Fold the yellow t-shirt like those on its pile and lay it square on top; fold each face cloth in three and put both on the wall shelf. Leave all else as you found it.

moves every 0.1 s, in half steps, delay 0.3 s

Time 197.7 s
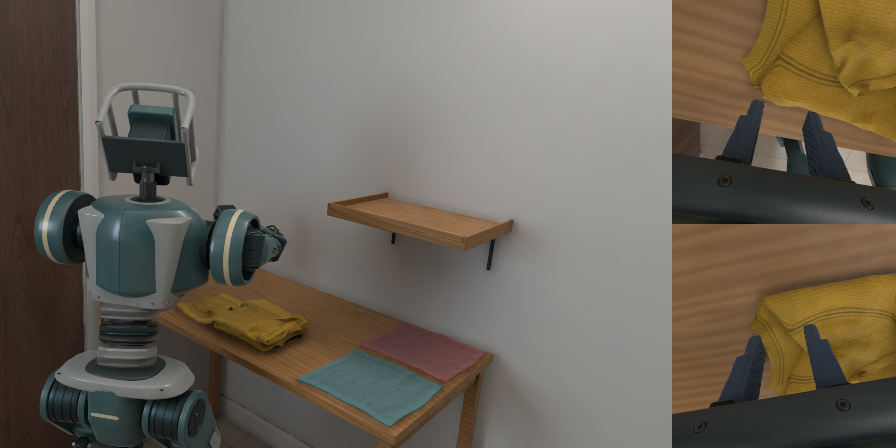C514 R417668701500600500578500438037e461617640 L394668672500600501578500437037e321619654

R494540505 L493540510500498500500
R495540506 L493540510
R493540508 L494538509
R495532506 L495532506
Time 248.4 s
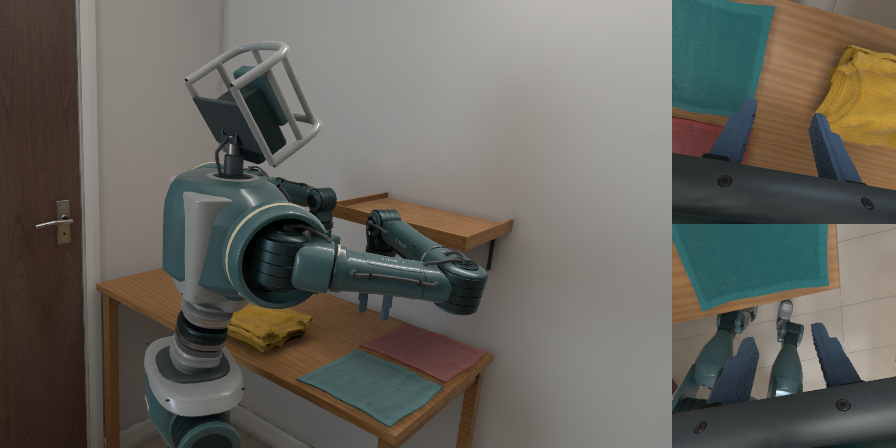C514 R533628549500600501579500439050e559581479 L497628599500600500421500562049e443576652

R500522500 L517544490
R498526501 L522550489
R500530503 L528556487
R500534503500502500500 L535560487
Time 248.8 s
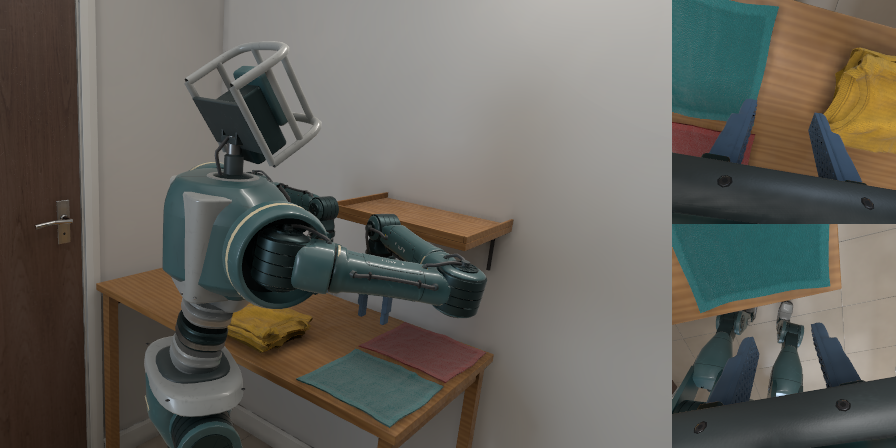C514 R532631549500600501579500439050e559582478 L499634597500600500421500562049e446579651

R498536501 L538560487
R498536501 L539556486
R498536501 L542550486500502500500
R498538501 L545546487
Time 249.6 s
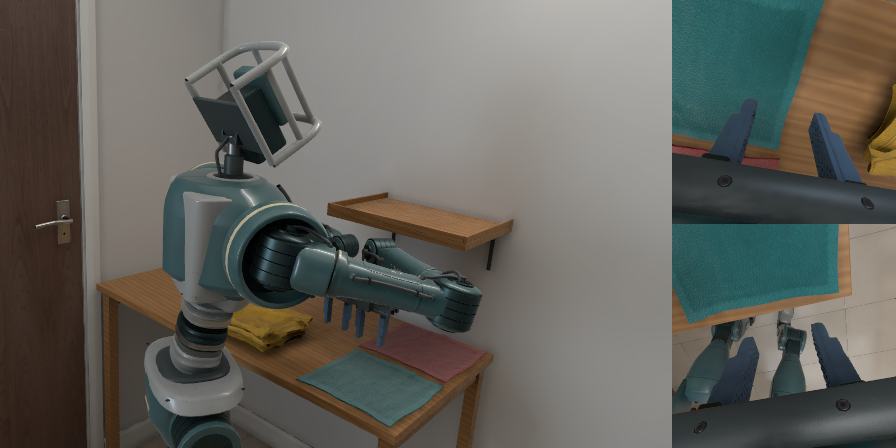C514 R532645550500600500579500438050e558589479 L515656592499600500422499562049e461591645

R498538501 L571528502
R497538500 L571526502
R498536501 L573522501
R496538501 L573518501
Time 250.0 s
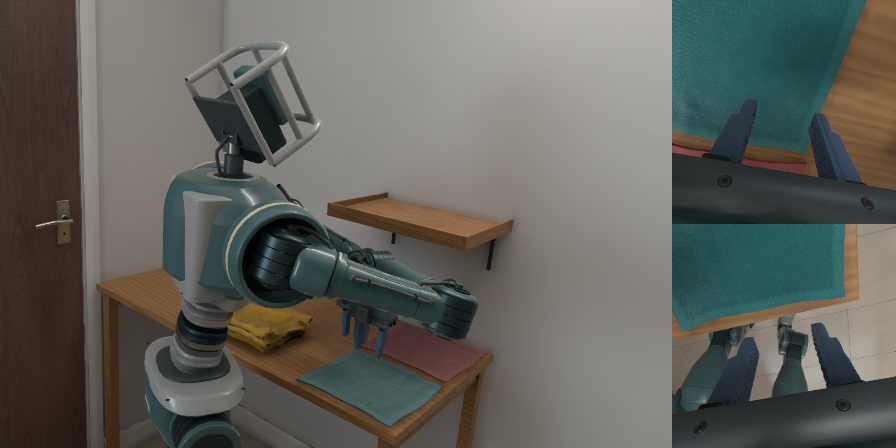C514 R532653550500600500578500438050e557593479 L528664591499600500422499562049e470594639

R497538500 L572514499
R497536500 L570512500
R497534500 L564510500
R496530501 L559508499
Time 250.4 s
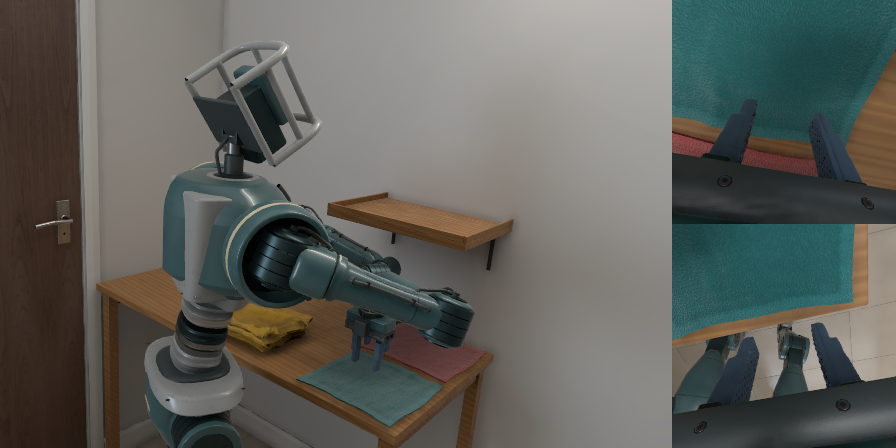C514 R531661550500600500578500438050e556597479 L543669591499600500422499562049e480597631

R497524500 L549506499
R497520500 L540502500
R497516500 L530500500
R498510501 L523500501
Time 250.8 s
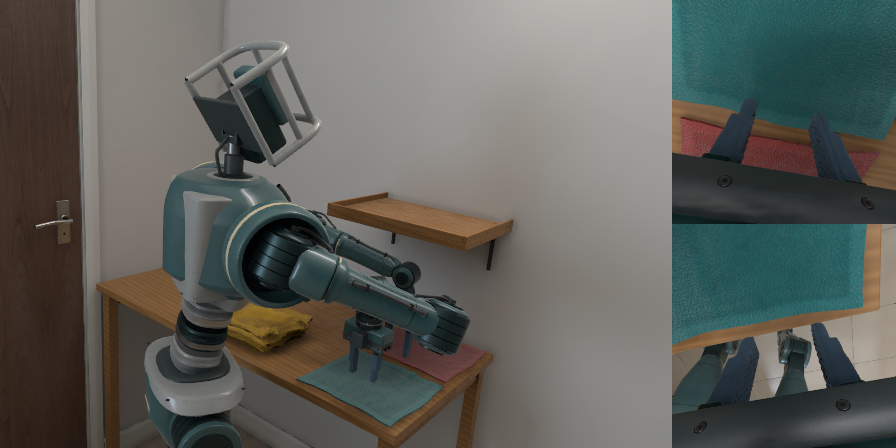C514 R530668550500600500578500438050e554601479 L556671591499600500422499562049e489598622

R500504500 L513500500
L504500499
hold
hold
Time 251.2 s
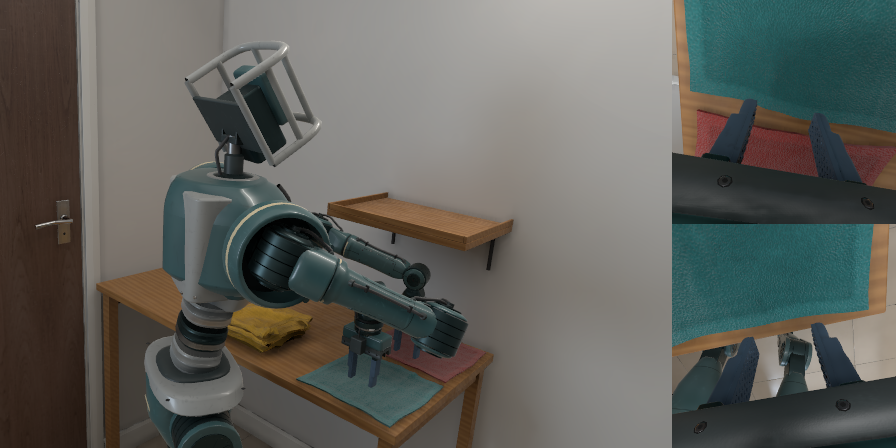C514 R530671550500600500579500438050e554602479 L562671591499600500422500562049e493598615

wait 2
R503508500 L501508502
R504516499498500501500 L503516500
R504524499 L504524499
R504530499 L504530499
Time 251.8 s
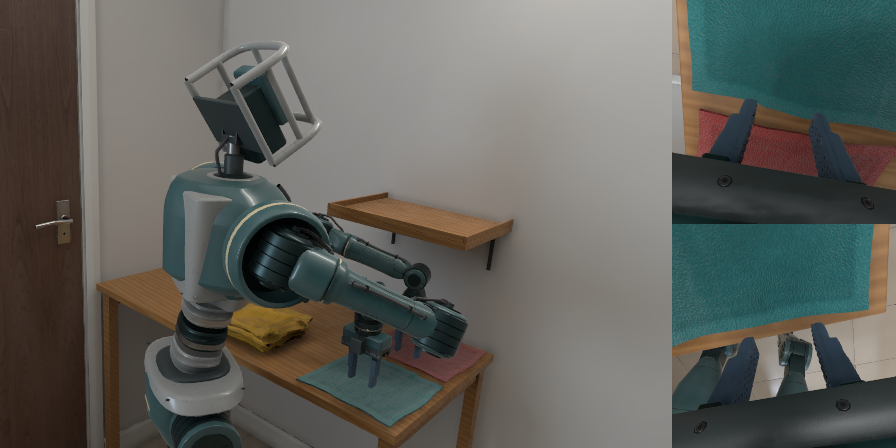C514 R530671550500600500578500438050e554602479 L562671591500600500422500562049e493598615

R504534499 L504534499
R504534499 L506534498
R507534500 L507532500
R506532501501500502500 L506532498
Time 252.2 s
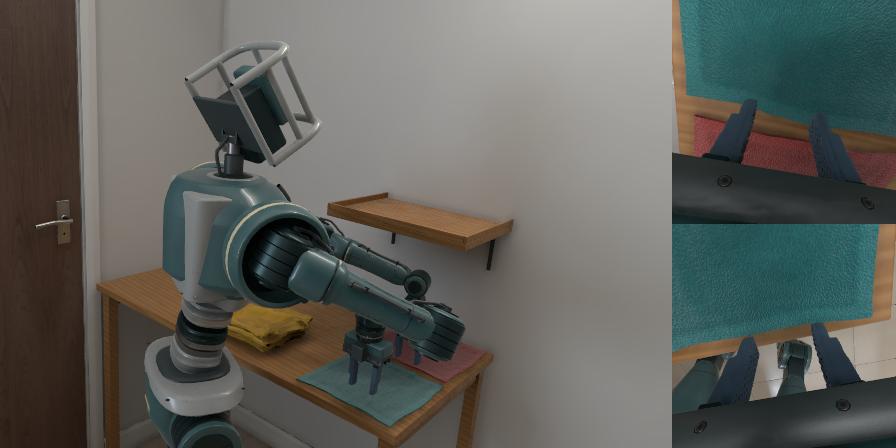C514 R531678550500600500579500438050e552605479 L563678591500600500422500562049e494601612

R504526499 L504528499
R503518500 L503520500
R503510500
hold
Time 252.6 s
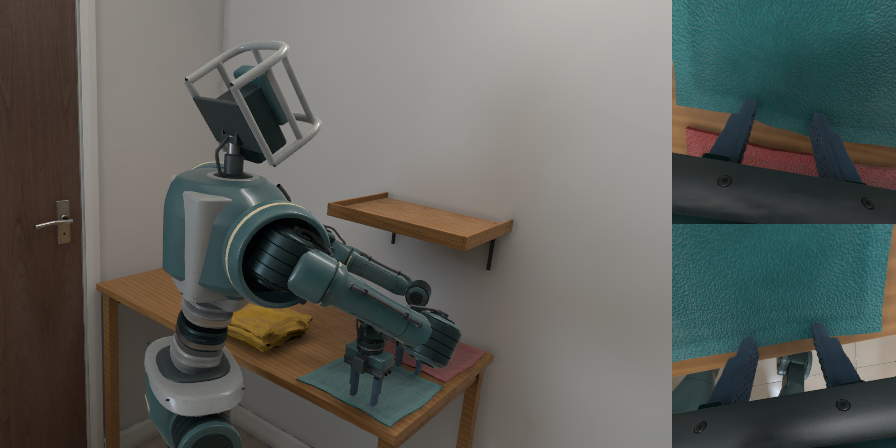C514 R533684550499600500578501438050e551608479 L565684590499600500422500562049e495604607

L500500500
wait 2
R500502500 L500504500
R500506500 L500506500
R500508500 L500508500
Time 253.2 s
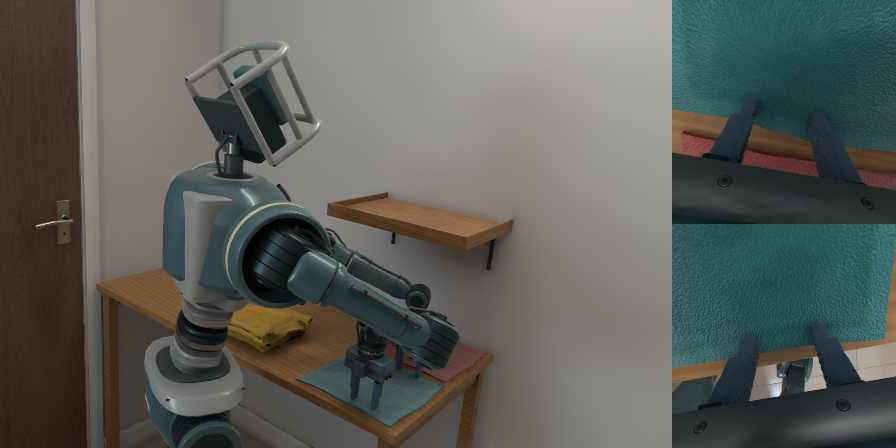C514 R533685550499600500579500438050e551608479 L565685591500600500422500562049e496605606

R500508500 L500506500
R500506500 L500506500
R500506500 L500506500
R500506500 L500508500
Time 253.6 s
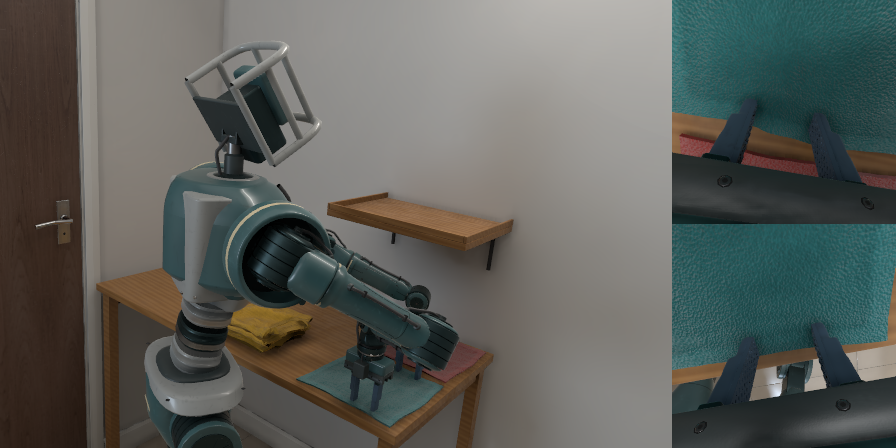C514 R533687550499600500579500438050e551609480 L565687591500600500422500562049e496605605

R500506500 L500508500
R500508500
R500508500
R500508500
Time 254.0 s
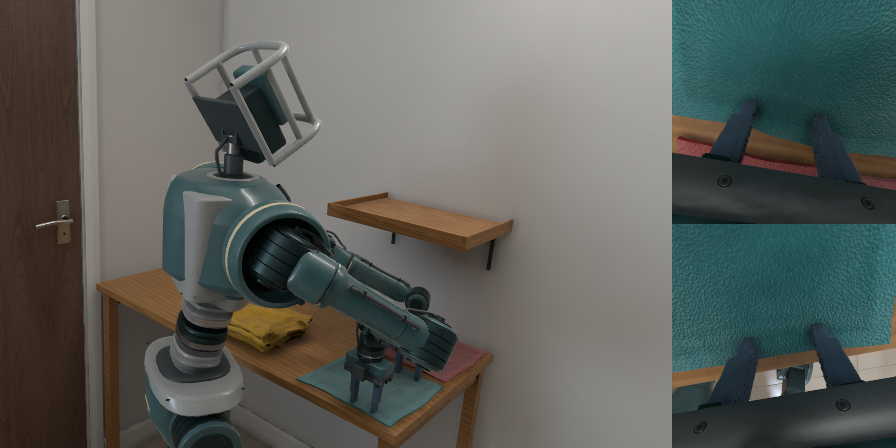C514 R533688550499600500579500438050e550609480 L565688591500600500422500562049e496606604

R500508500500500500496 L500508500500498500496
hold
R500506500 L500506500500500500500
hold
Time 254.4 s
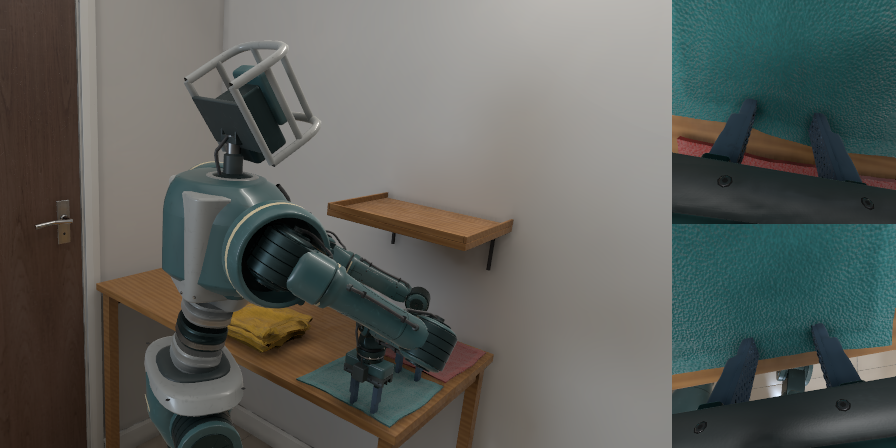C514 R533688550500600500579500438048e550610480 L565688590500600500421500562045e496606604

R500506500498500501495 L498506501500500500496
hold
L498508501
hold
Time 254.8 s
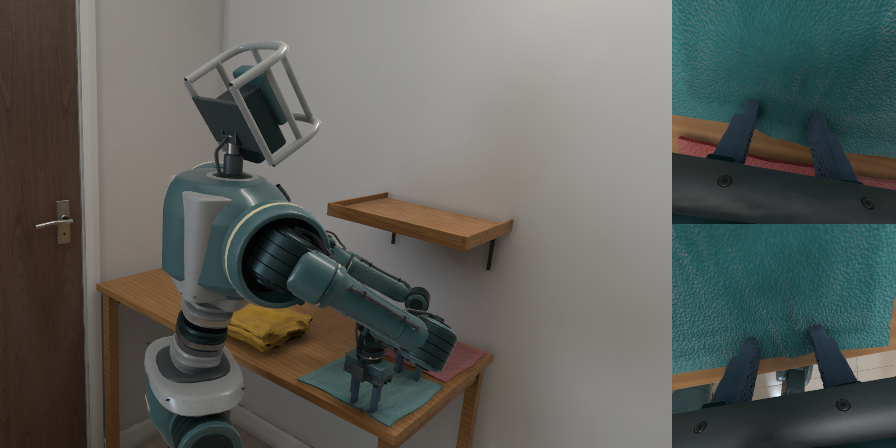C514 R533688550500600500579500438041e550610480 L565688590501600500421501562041e496606604

R499506498501502502496 L498506501501500502496
hold
R500506497500500500496 L498508501500500500496
hold
L498506501500500500497
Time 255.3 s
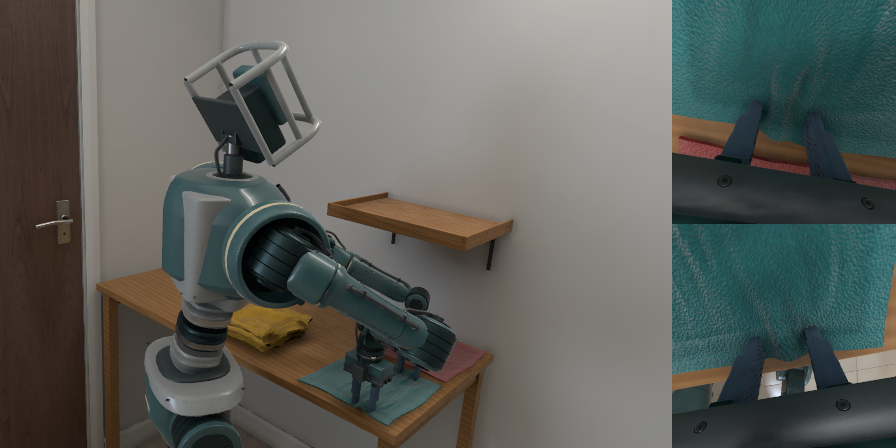C514 R533688550500600500578500438037e550610480 L565688590500600500421500562038e496606604

hold
R502506499498500501496 L498508501501500502497
hold
R502506499501500502497
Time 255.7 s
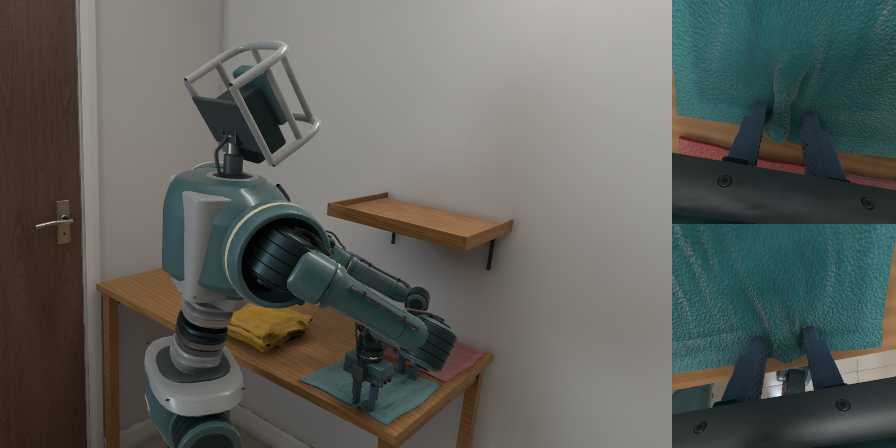C514 R533688550500600500578500438034e550610480 L565688590501600500421501562031e496606605

hold
R499506498500500500497 L498506501498500501497
L498506501498500501497
L498508501500500500497
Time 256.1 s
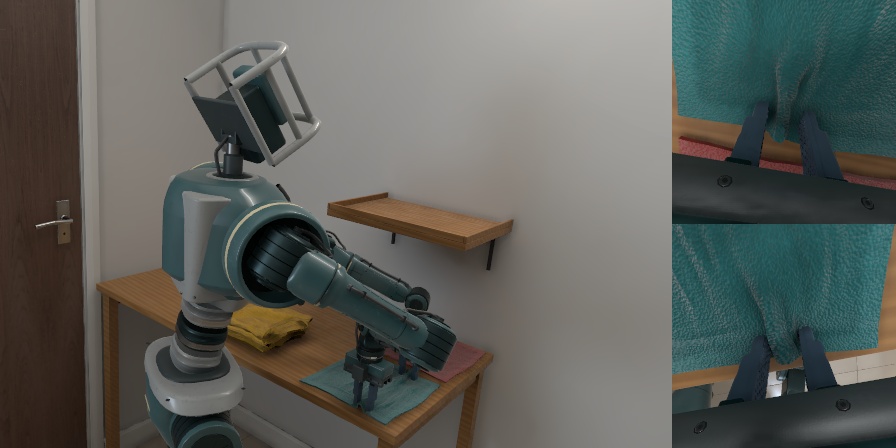C514 R533688550500600500579500438027e550610480 L565688590501600500421500562029e496606604

hold
R500506500498500501497 L498508501500500500497
hold
R502506499500500500495 L498506501501500502496
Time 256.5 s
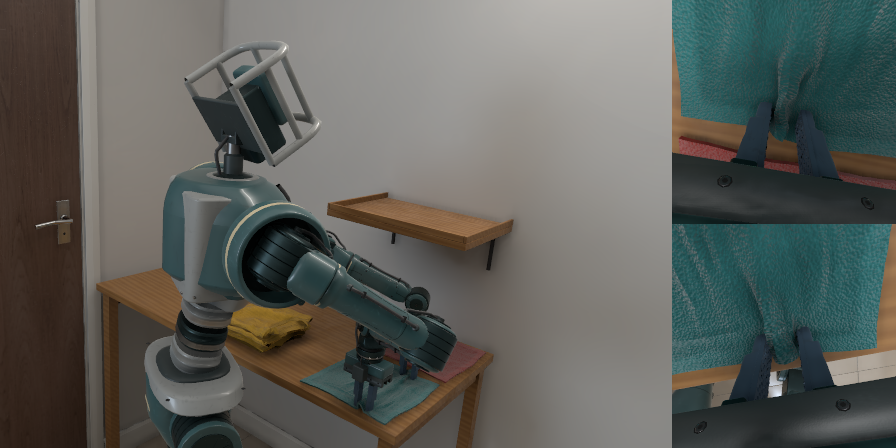C514 R533688550500600500579500438025e550610480 L565688590501600500422501562023e496606605

hold
R500508497 L498508501
hold
R500506497498500501496 L498508501498500501495
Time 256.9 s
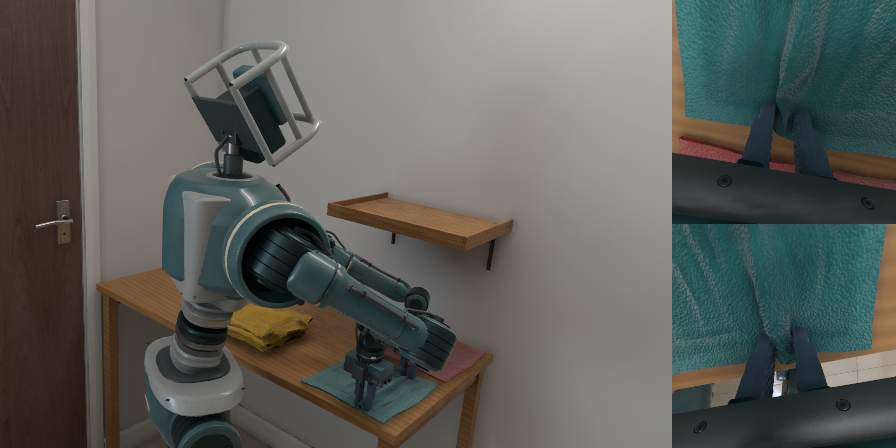C514 R533688550500600500579500438017e550610480 L565688590501600500422501562018e496606604

hold
R502508499498500501493 L498508501500500500493
R500506497500502500493 L498506501500500500493
R500506497500502500495
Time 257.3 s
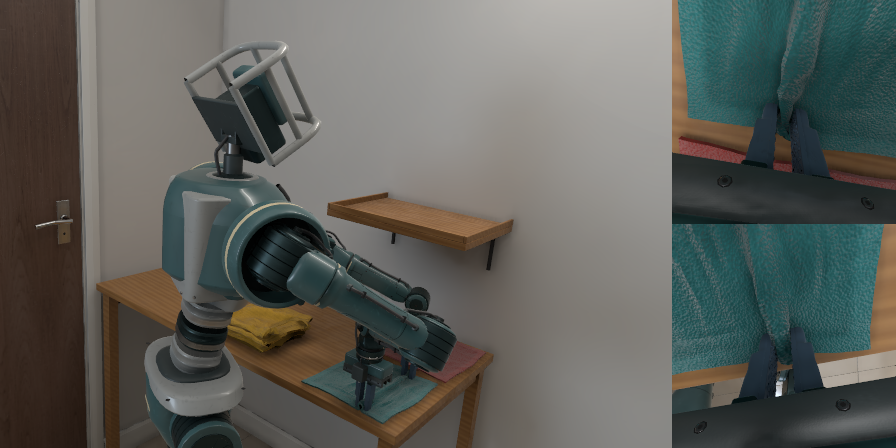C514 R533688550500600500579500438014e550610480 L565688590500600500422500562013e496606604

R500508497498500501495 L500508503
R500506497498500501495
hold
hold
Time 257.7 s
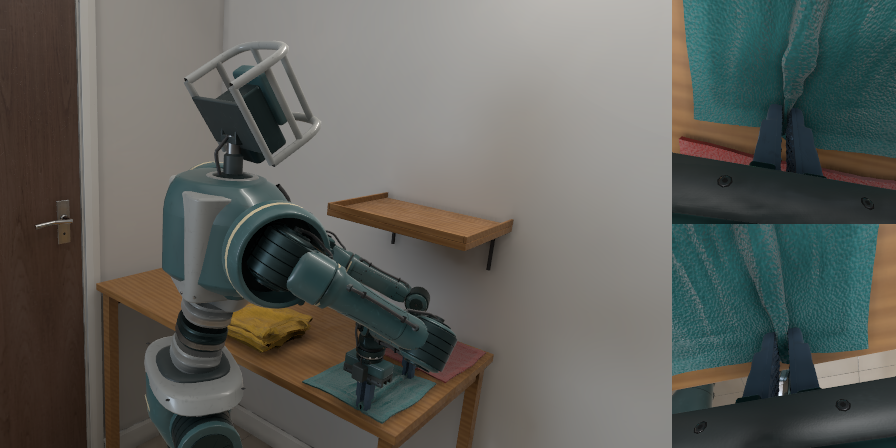C514 R533688550500600500578500438009e550610480 L565688590501600500422501562006e496606605

R500508500
L500506503
hold
hold
R499506498 L498508501
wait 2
L500506503
hold
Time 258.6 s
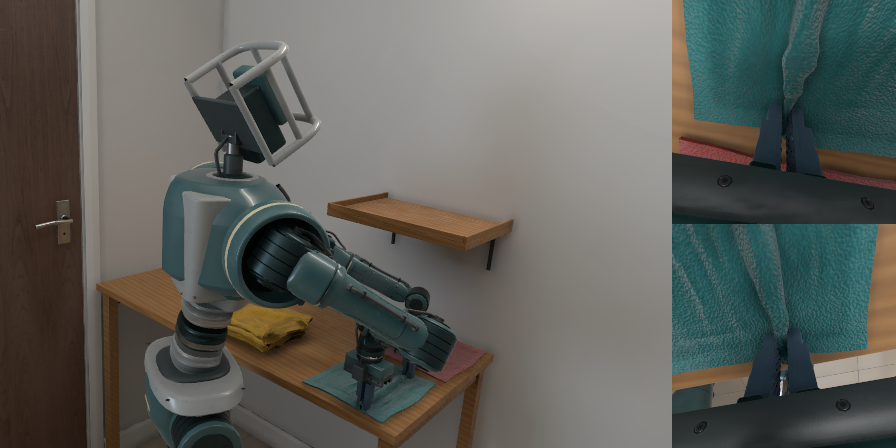C514 R533688550500600500578500438008e550610480 L565688590501600500422501562006e496606604

hold
hold
hold
L500508503
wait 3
L498506501
R500508500
hold
L500508503
R499506498
hold
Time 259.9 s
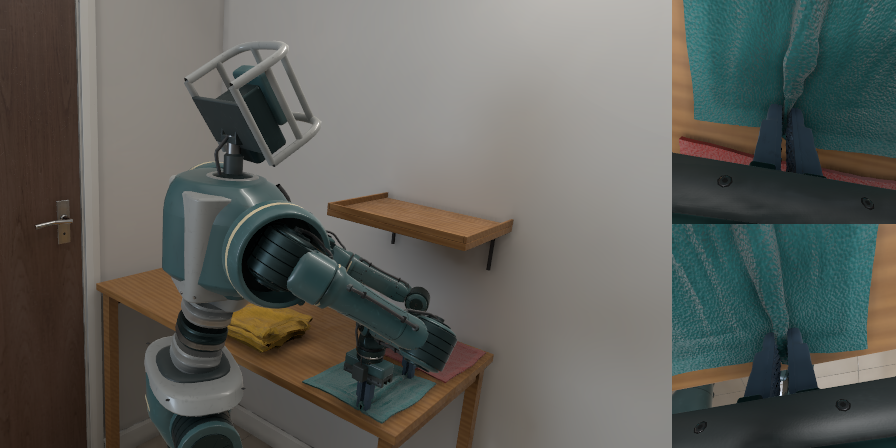C514 R533688550500600500578500438008e550610480 L565688590501600500422501562006e496606605

hold
hold
hold
L500506503
R500508500
hold
hold
L500508503
R500506497
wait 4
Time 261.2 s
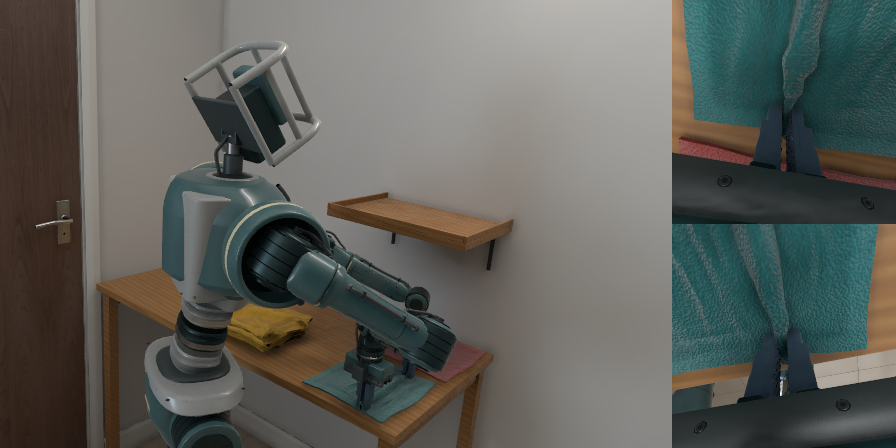C514 R533688550500600500578500438008e550610480 L565688590500600499422501562006e496606604

R500508500
L500506503
hold
L500508503
R500506497
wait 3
L500506503
hold
R500508500
L500508503
hold
hold
R499498498500498500500 L497502502
R497488500499498498500 L495496504
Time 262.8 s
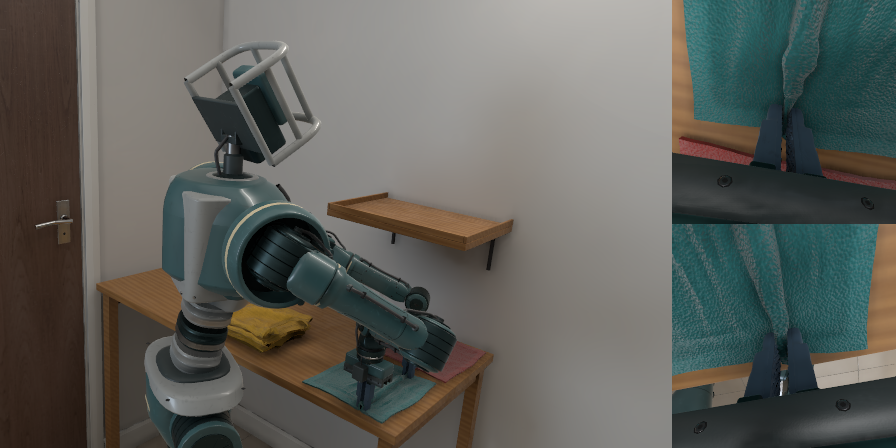C514 R533688550500600500578500438008e550610480 L565688590500600500422501562006e496606604

R497478500496498495500 L492484503500498497500
R496470501495498494500 L491472504498498494490
R494464499495498494500 L490462503495498494500
R492458499494496492500 L487458502492496493500
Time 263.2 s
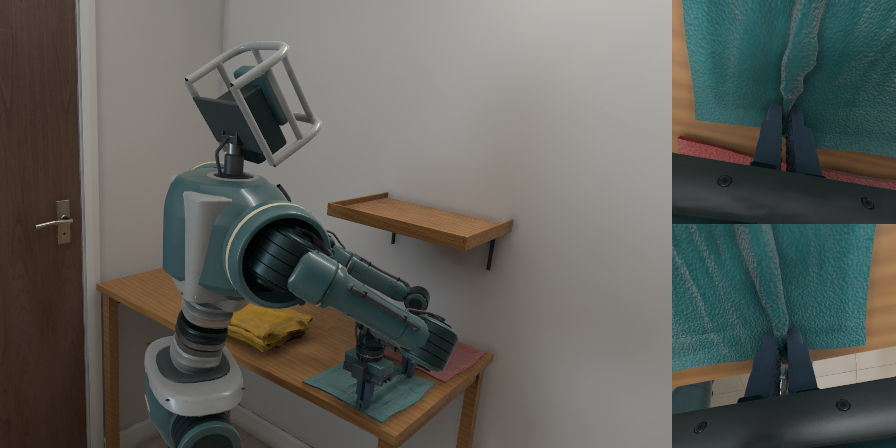C514 R532686550501600499579498439008e551609480 L564686591501600500421501562006e494606607

R492454496493492490500 L481454502493492490500
R490452493492488489500 L475452503492488489500
R492454489492486489500 L471454504490486487500
R494456485490482487500 L467456502490482487500
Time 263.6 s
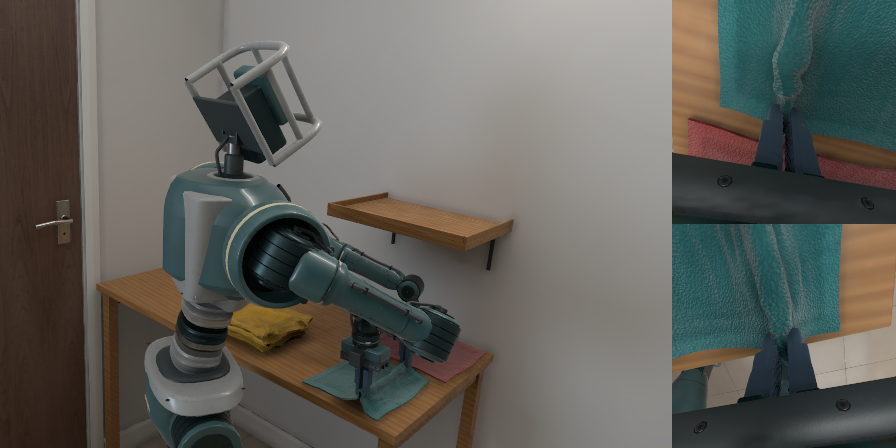C514 R531679550506600496580492440008e552606482 L562679591506600496420507560004e491604615

R498460481492480489500 L467460499492480489500
R503462480493480488500 L470462497494480489500
R509464478494478489500 L472464496494478489500
R512466479494476489500 L472466496494476489500e465488531
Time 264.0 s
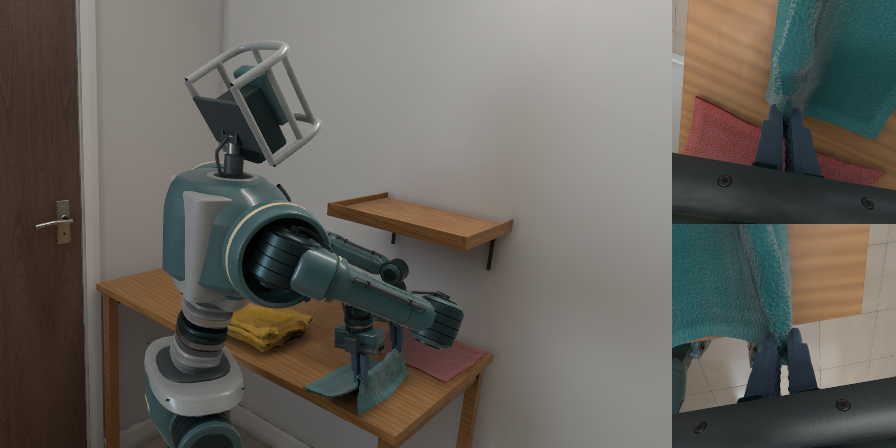C514 R530669547516598491585482451008e553601485 L555669592516598491415518550004e481602628

R515466479494474489500 L472466496494474489500
R516468481497474490500 L472468496497472490500
R517470482497472490500 L469470495497472490500
R520470483497470490500 L468470494497470490500
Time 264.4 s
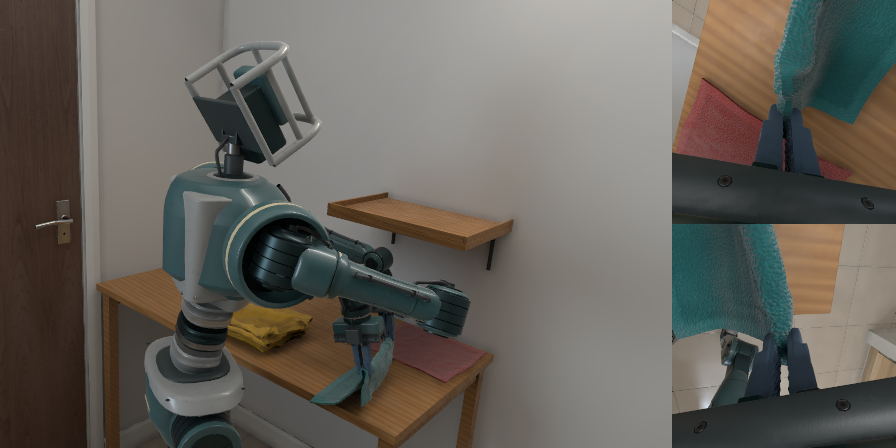C514 R531661543525596490590473466008e556595485 L549661591525596491410527534004e473600635

R519472486498470491500 L467470492497470490500
R520472487500472490500 L467472492500470490500
R520472487500470490500 L467474489500470490500
R522474489500470490500 L469474488500468490500
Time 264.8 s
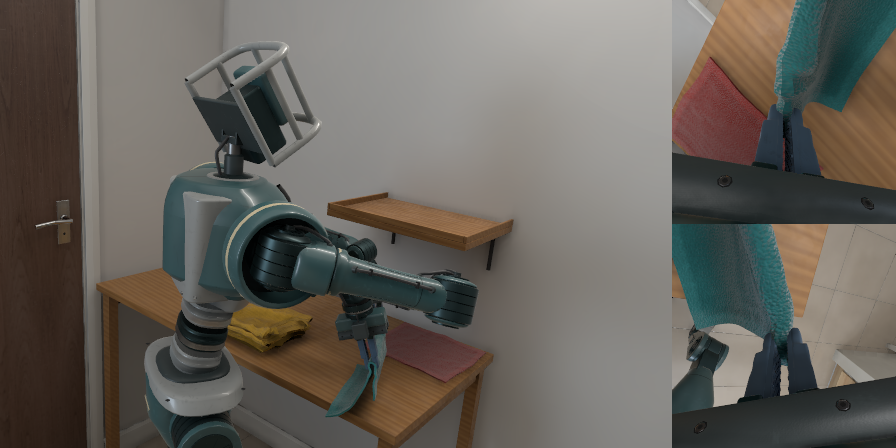C514 R535655539534594495593466486008e558589481 L543654590534594495407534515004e466599640

R523474491501470492500 L470474487500468490500
R524474492501468492500e505464464 L469474485501466492500
R525474494502466493500 L468474484501466492500
R525476497502466493500 L468476481502466493500
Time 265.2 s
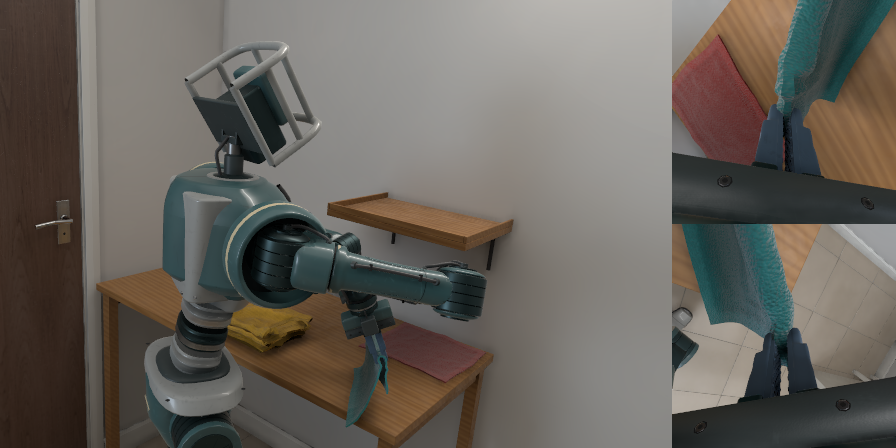C514 R539649537541591503591459506008e559583476 L536649588541591503409541494004e462599642

R523480498502470493500 L471480481502468493500
R522482499502474493500 L476482481501472494500
R518486501504478495500 L481486484502478496500
R514488502502480496500 L483488488502480496500
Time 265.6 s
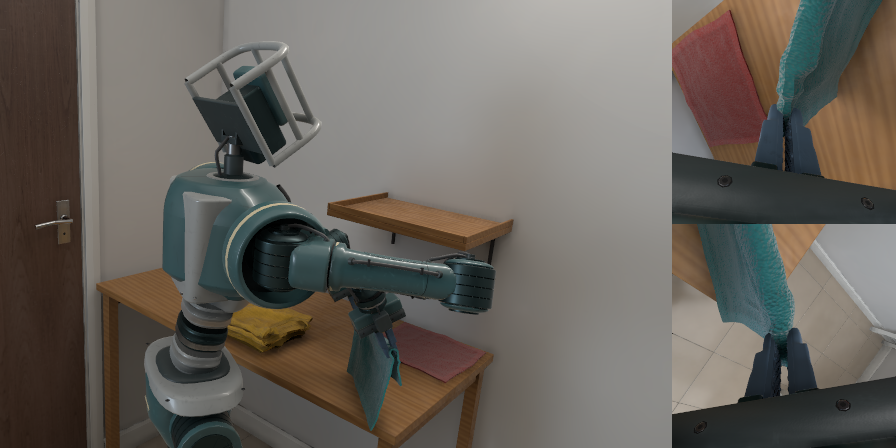C514 R545643536544589514585454528008e560576467 L529643585544589515415546474004e464601640

R511492502502486499500 L487492490500484497500
R508494501502490499500 L492496493502490499500
R504496502 L496498498502494499500
hold
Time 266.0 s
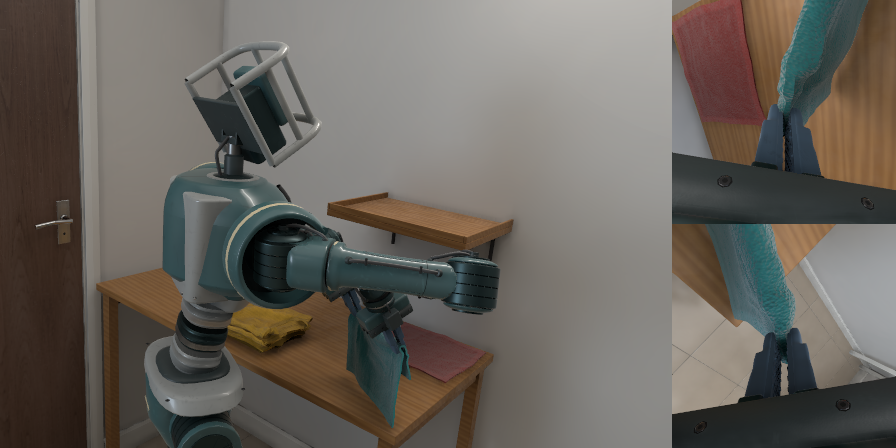C514 R548641536544587522577451540008e559573460 L525640581544587523422550461004e468604637

hold
hold
hold
B500500502
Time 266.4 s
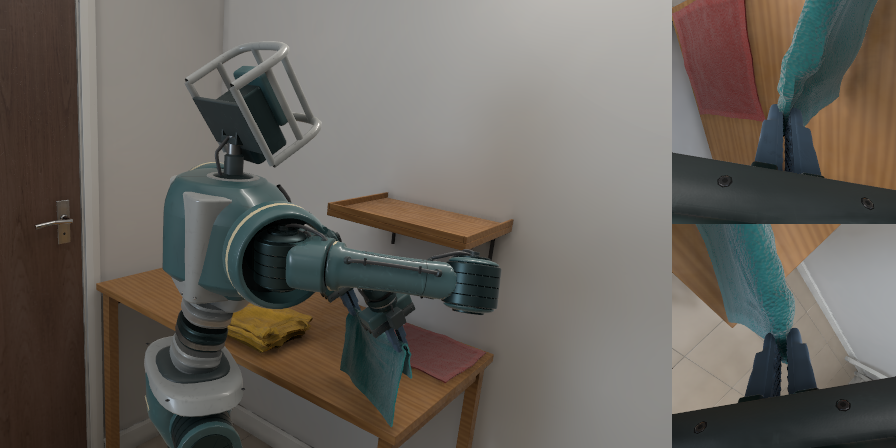C514 R549640536543587524576450542008e559573458 L524640581544586525424550459004e470604635

B500499511
L500500500 B501497527
B502496544
B502495557
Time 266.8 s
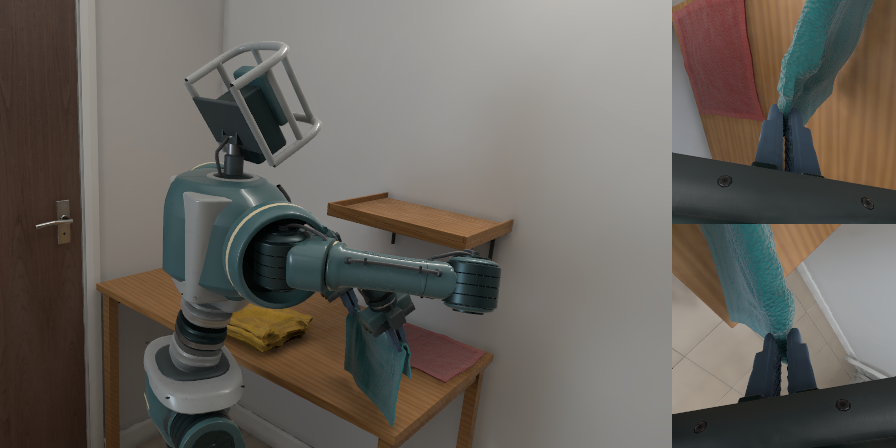C514 R549640536543587524576450542007e559573458 L524640581544586525424550458004e469604635

L500500500 B503493567
B503493571
B503493571
B502494565
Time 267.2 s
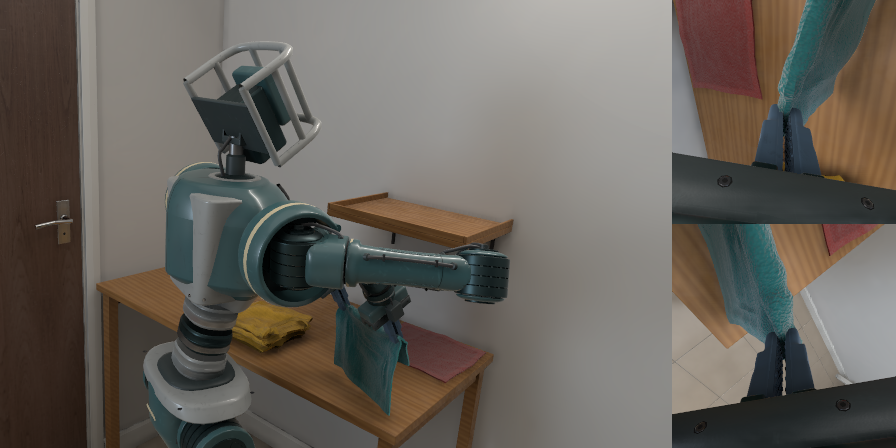C514 R547640549540587530570450552005e566573470 L516640590540586531431550449004e457604636

B502494556
B502496542
B501497525
B500499509
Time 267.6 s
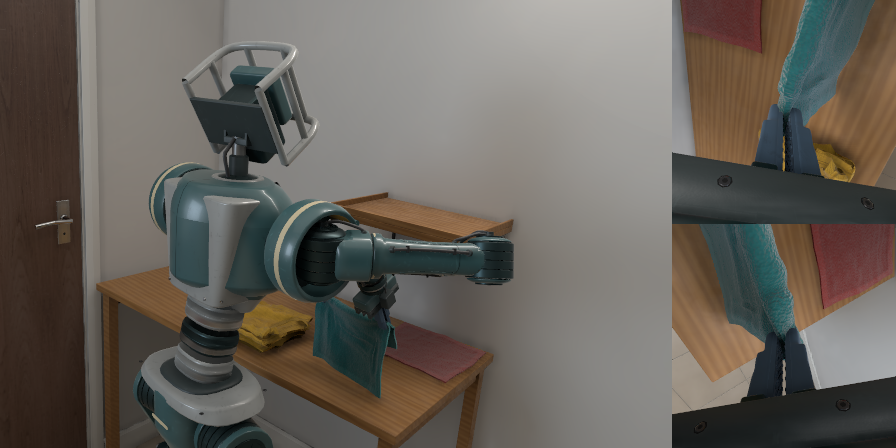C514 R541640566533587537558450565005e576573493 L503640600533586538442550436004e436604634

hold
hold
hold
hold
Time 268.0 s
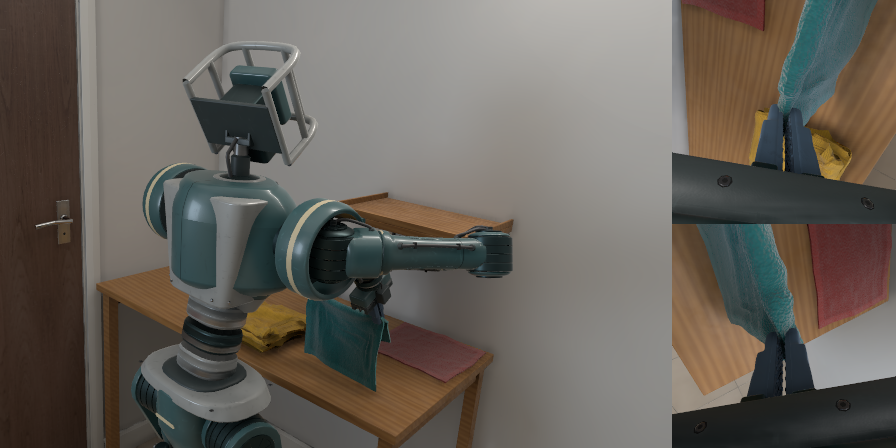C514 R539640571531587539554450568005e578573504 L499640603530586540446550432004e427604632

hold
hold
hold
hold
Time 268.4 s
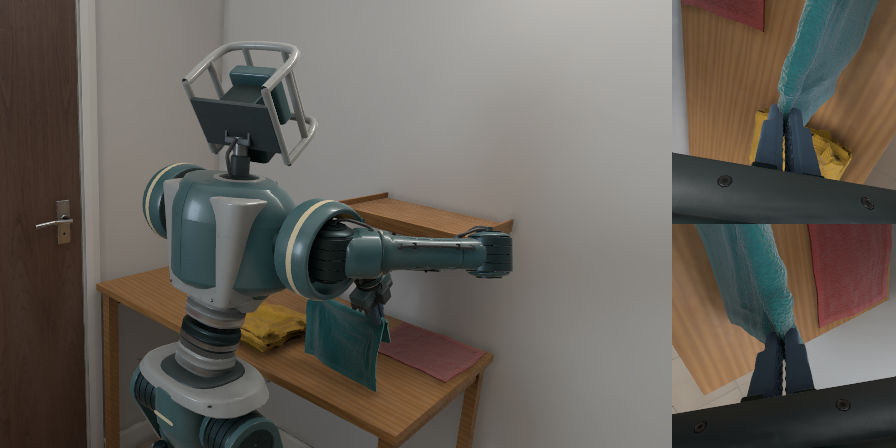C514 R539640571531587539554450568005e578573503 L499640603530586540446550432004e427604632

hold
hold
hold
hold
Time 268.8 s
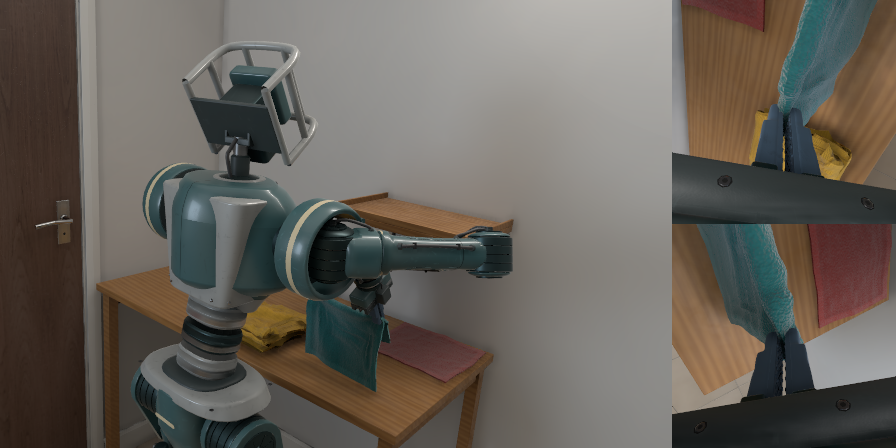C514 R539640571531587539554450568005e578573503 L499640603530586540446550432004e427604632

hold
R505498504502500499500 L506498505500500497500
R512496509505500496500 L511496512502500496500
R518494517506500495500 L518492517504500495500
R524492522508500494500 L523492521508500494500
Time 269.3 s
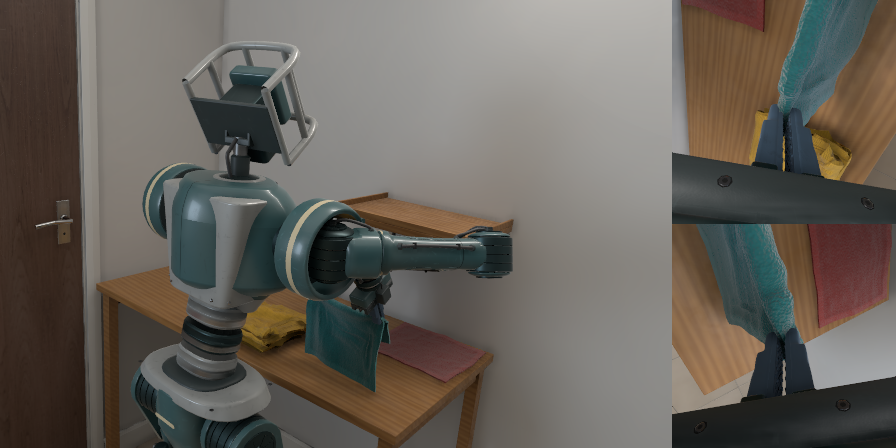C514 R539640571531587539554450568005e578573503 L499640603531586540446550432004e427604632

R529492529510500493500 L530492527510500493500
R534492532511500492500 L535492534511498492500
R536494535512500489500 L537492537510498490500
R536494535512500489500 L536494535512500489500
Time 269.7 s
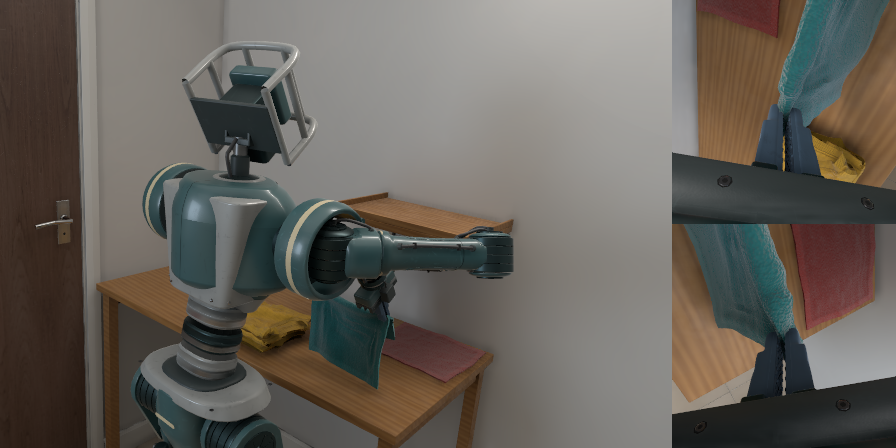C514 R543638575534584543552445566005e579573503 L503639607534584543448555435004e427604632

R535496537511500492500 L535496537513500490500
R537498537511500492500e501498504 L535498537511500492500
R537502537511500492500 L537500537511500492500
R535502537510500493500 L536502535511500492500
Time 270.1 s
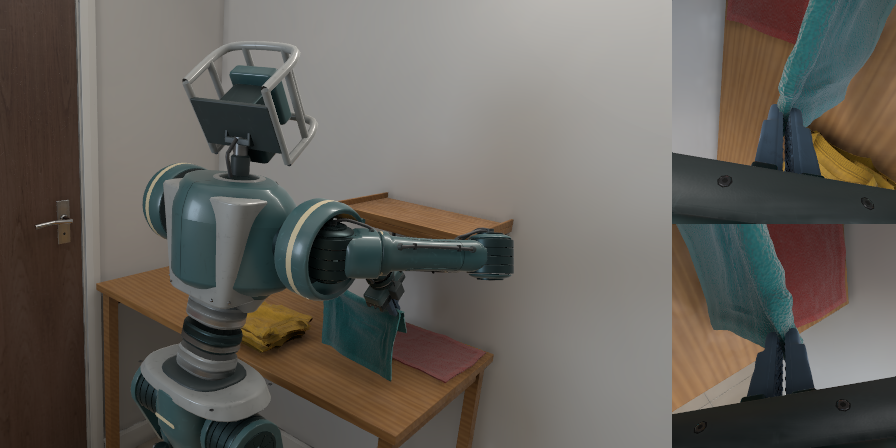C514 R551637582540577549548437561005e579573502 L511637614539578550452563439004e429602632

R531502532508500494500 L531502532508500491500
R526502525508500494500 L525504527505500494500
R519504518506500495500 L517504520505500496500
R512504513 L512504513505500496500
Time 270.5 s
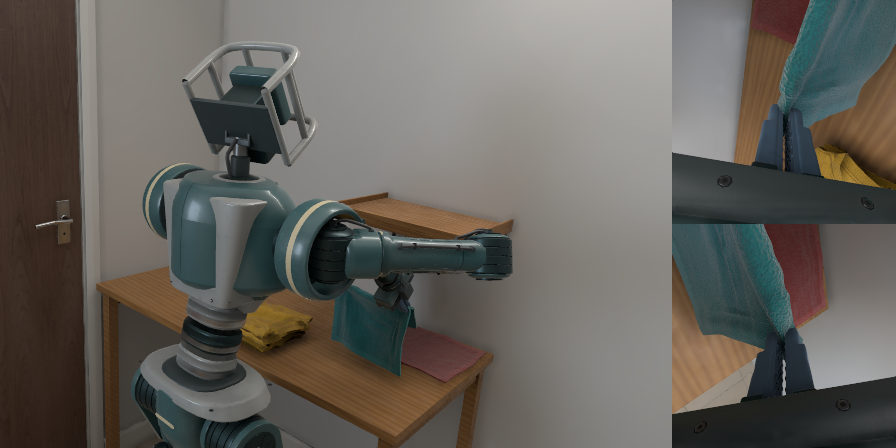C514 R559638591544571555544430556005e578574503 L519638622543571556456571444004e431602632

R505506506 L505504504
R499508498 L498508497500500500500
R494514492 L494514492
R490520487498500501500 L492520489498500501500
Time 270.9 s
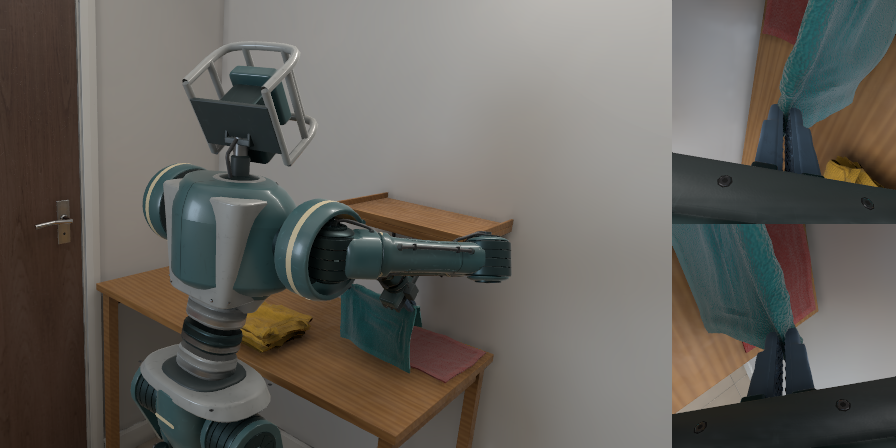C514 R562638594545569557542427554005e578575504 L522638625545568557458573446004e432602632

R488526484498500504500 L488526484497500502500
R486530481497500502500 L484530482497500502500e495508496
R482534476495500504500 L482534479497500502500
R478538474495500504500 L478538474495500504500
